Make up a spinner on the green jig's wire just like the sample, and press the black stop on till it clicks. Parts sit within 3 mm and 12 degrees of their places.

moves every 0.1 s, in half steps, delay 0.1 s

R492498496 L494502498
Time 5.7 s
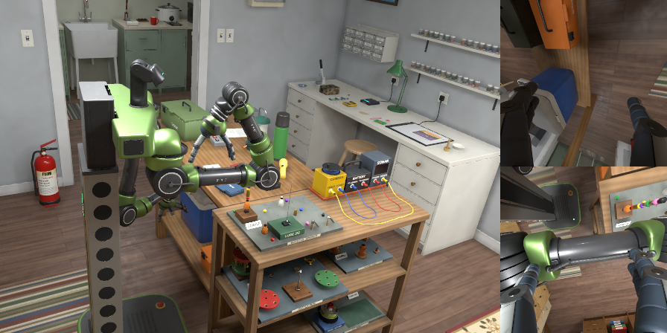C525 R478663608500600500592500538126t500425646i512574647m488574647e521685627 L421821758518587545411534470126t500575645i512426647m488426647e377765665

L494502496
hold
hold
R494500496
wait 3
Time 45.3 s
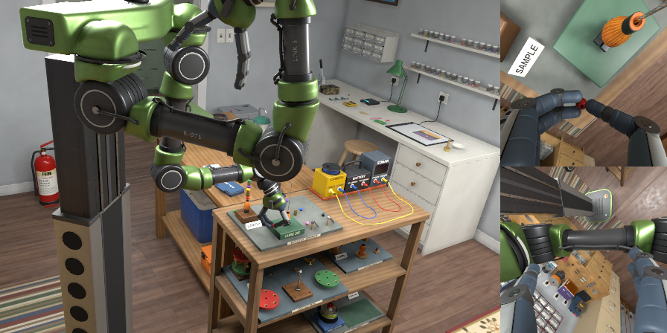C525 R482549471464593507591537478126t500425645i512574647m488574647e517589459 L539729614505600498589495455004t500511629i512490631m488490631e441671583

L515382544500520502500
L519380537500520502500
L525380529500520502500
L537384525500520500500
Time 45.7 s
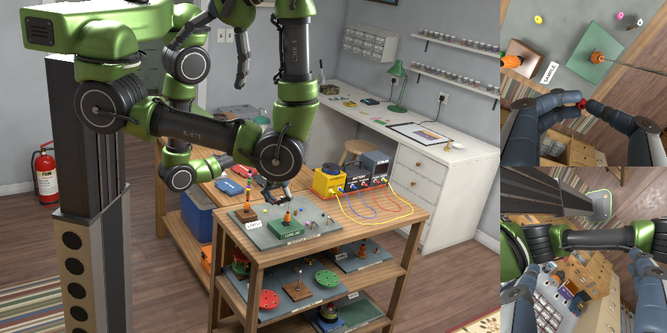C525 R482549471464593507590537478126t500425645i512574647m488574647e517589459 L542708622505600497583495445004t500511629i512490631m488490631e451672588

L547400525500518500500
L551428525500516500500
L543458521500510502500
L526482515500506502500
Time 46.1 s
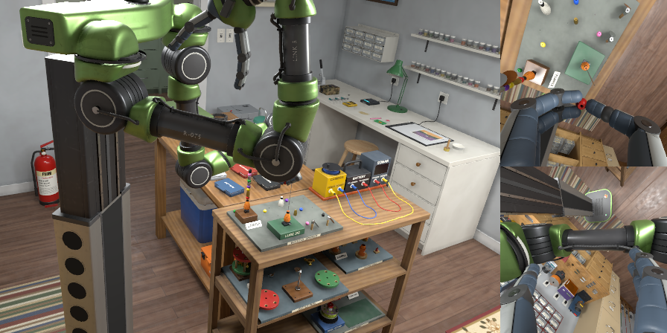C525 R482549471464593507591537478126t500425645i512574647m488574647e517589459 L550692627504600497577495436004t500511629i512490631m488490631e465670597

hold
hold
Lt500498499i500504497
hold
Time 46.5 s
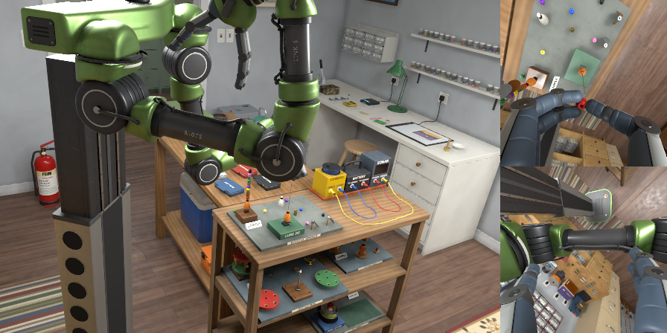C525 R482549471464593507591537478126t500425645i512574647m488574647e517589459 L553691628503600497576496435004t500511629i512490631m488490631e467670598

hold
hold
L498502498t500497499i500502499
L498502498
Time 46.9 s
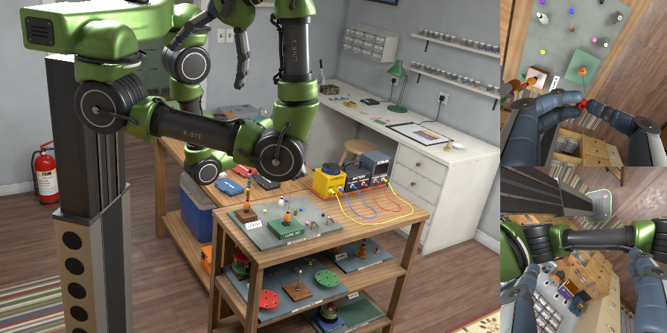C525 R482549471464593507591537478126t500425645i512574647m488574647e517589459 L553691628503600497576496435004t500511629i512490630m488490630e467670598

hold
hold
L502504500498500498500
L506506502494500496500
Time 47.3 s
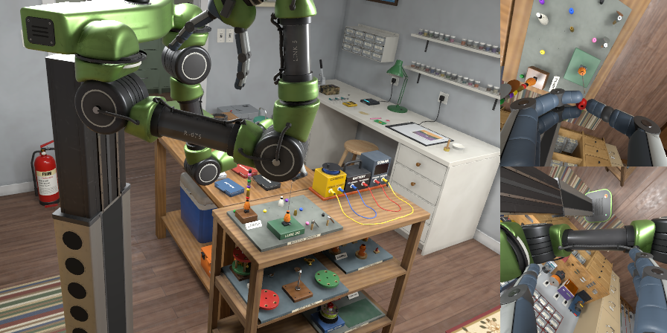C525 R482549471464593507591537478126t500425645i512574647m488574647e517589459 L553691628503600497576495435004t500511630i512490630m488490630e467670598

L508510502
L504512500
L500514498
L498516498
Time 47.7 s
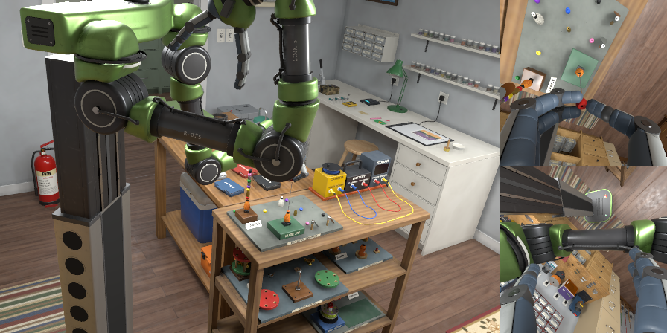C525 R482549471464593507590537478126t500425645i512574647m488574647e517589459 L555693629505600494576493435004t500511630i512490630m488490630e467670598

L496520498
L496524498
L496534498498500500500
L496542498492500502500
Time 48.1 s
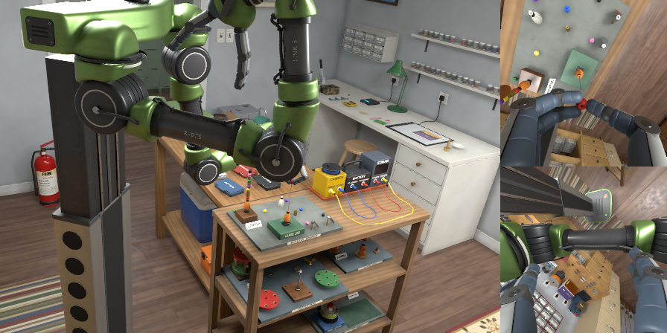C525 R482549471464593507591537478126t500425645i512574647m488574647e517589459 L555696628505600494576492435004t500511630i512490630m488490630e466670598

L498544500484502504500
L498540500478502505500
L498534500474502505500
L496532500472504505500
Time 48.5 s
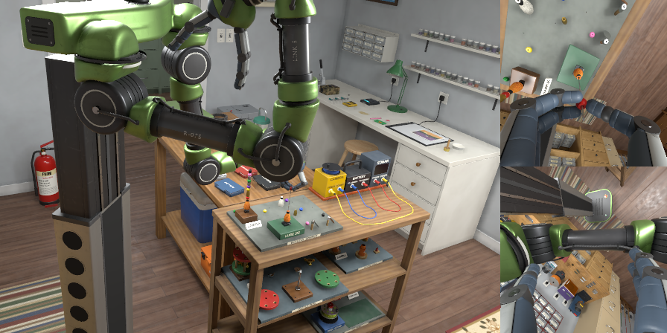C525 R482549471464593507591537478126t500425645i512574647m488574647e517589459 L555703628502599484575488435004t500511630i512490630m488490630e468670600

L496530500472504505500
L496530500472504505500
L496536500474504505500
L496542500474506505500
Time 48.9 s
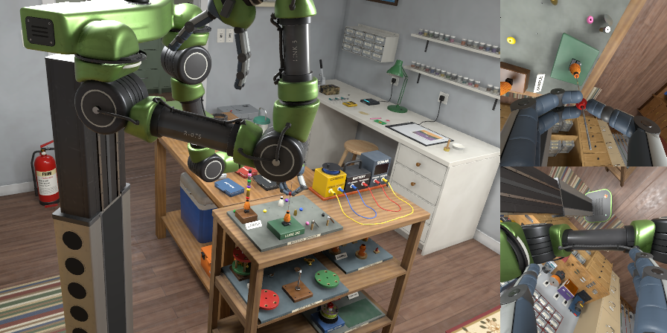C525 R482549471464593507591537478126t500425645i512574647m488574647e517589459 L555709628498595468574479436004t500511630i512490630m488490630e471668604

L496558500482504504500
L496568500
L496568498
L496556498500500500500
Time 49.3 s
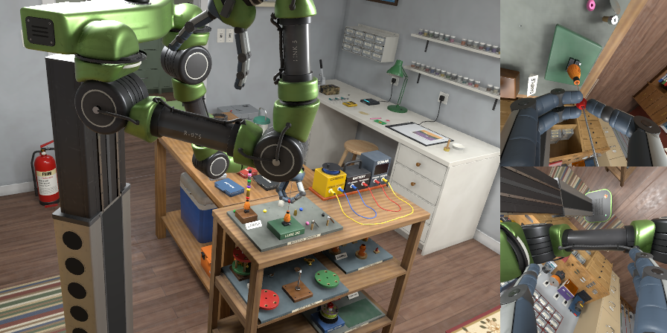C525 R482549471464593507591537478126t500425645i512574647m488574647e517589459 L554719628495591458573475437004t500511630i512490630m488490630e474667606

L496534498t500496497i500501500
hold
hold
hold
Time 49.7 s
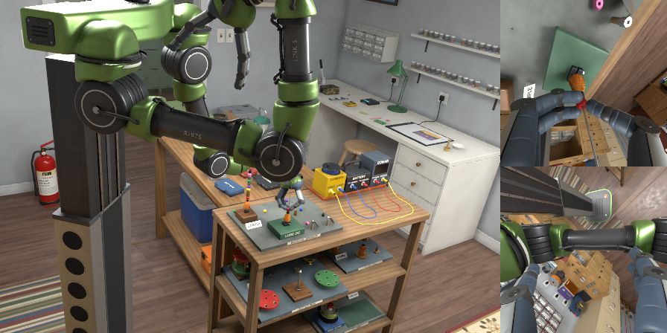C525 R482549471464593507591537478126t500425645i512574647m488574647e517589459 L555725628495591458573475437003t500511629i512490630m488490630e474667607

Lt500498499m500501500
Lt500499500i500501500
Lt500501500i500499500m500499500
Lt500502500i500498500m500498500
Lt500503500i500496500m500496500
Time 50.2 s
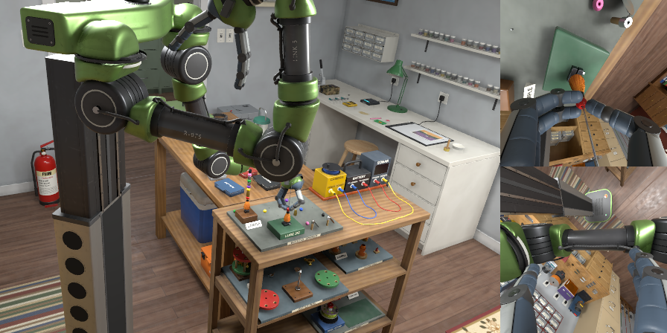C525 R482549471464593507591537478126t500425645i512574647m488574647e517589459 L554725628495591458573475437005t500512629i512490630m488490630e474667607

Lt500504500i500495500m500495500
Lt500508500i500492500m500492500
hold
Lt500504500
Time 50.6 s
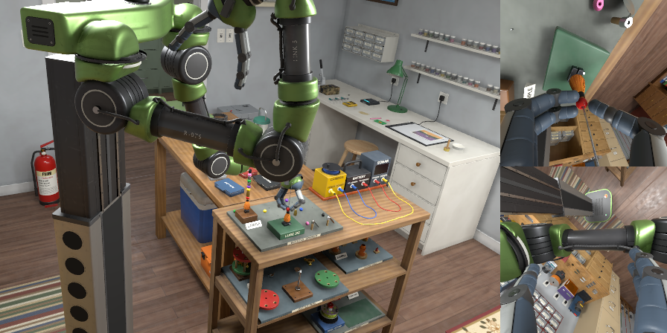C525 R482549471464593507590537478126t500425645i512574647m488574647e517589459 L554725628495591458573475437017t500518629i512483630m488483630e474667607

hold
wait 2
L498498500
L500484506
L506470514
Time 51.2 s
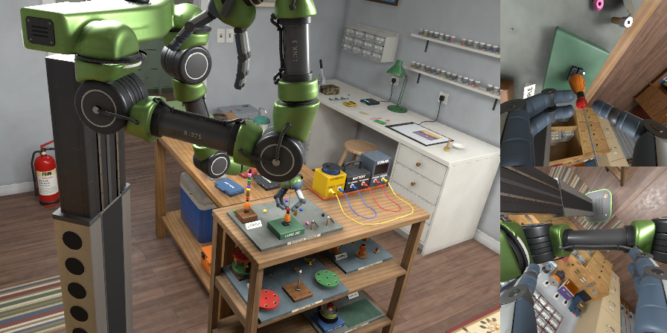C525 R482549471464593507591537478126t500425645i512574647m488574647e517589459 L555725628495591458573475437023t500520629i512480630m488481631e474667607

L521468531502498500500
L537480545506496500500
L537504557514488500500
L526526559524482501500
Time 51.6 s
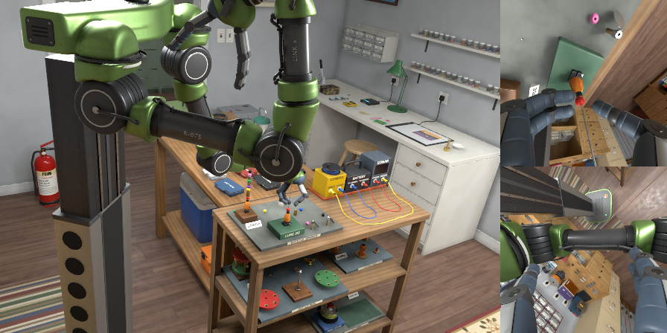C525 R482549471464593507591537478126t500425645i512574647m488574647e517589459 L559720634496591460574476438023t500520629i512480630m488481631e479664612

L514542558530476501500
L510546558534474501500
L510548560534474501500
L512548560534474503500
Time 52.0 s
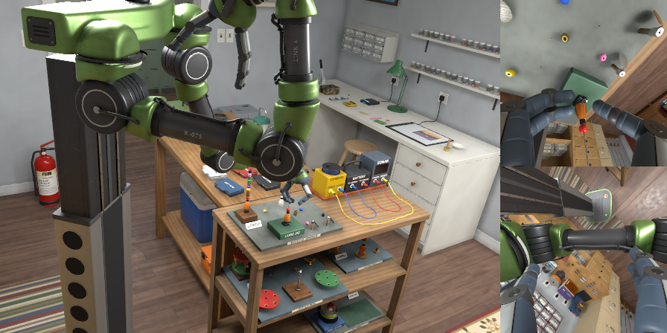C525 R482549471464593507590537478126t500425645i512574647m488574647e517589459 L563727645499597475583487445023t500520629i512480630m488481631e479664612

L512548560534476505500
L513548556534478505500
L509544546528482505500
L505538532520488503500
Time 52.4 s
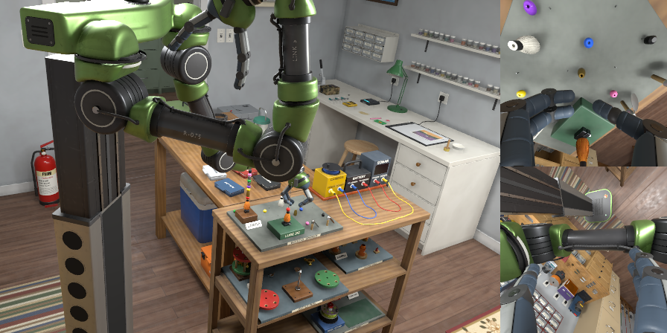C525 R482549471464593507591537478126t500425645i512574647m488574647e517589459 L566736657498600495590499456023t500520629i512480630m488481631e481664612

L500524518512492502500
L498510506
hold
hold
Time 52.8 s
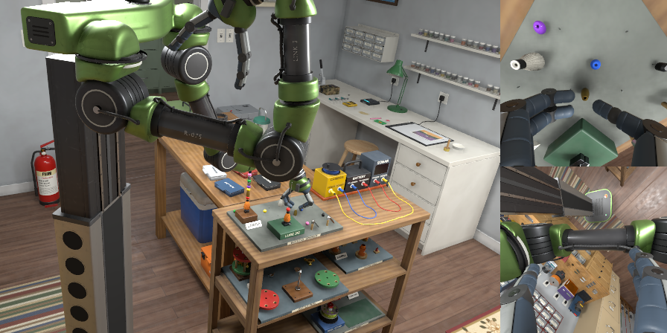C525 R482549471464593507591537478126t500425645i512574647m488574647e517589459 L566740660497600502592504461023t500520629i512480630m488481631e482663613

hold
hold
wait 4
L498516494
L500532494
